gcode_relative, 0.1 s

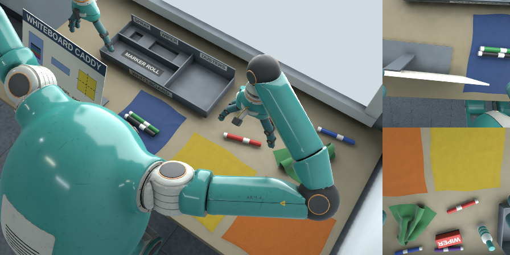R 337 -281 334, 0 1 -100, 0 100 1, 126, tips 0 -75 146, 12 74 147, -12 74 147. L 339 283 311, -1 0 -100, 2 -100 0, 126, tips 0 75 146, 12 -74 147, -12 -74 147. Base. Camera -231 -488 1264, 44 30 -85, 60 -80 3

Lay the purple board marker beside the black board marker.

M100 (base) 0.4 -14.6 2.2
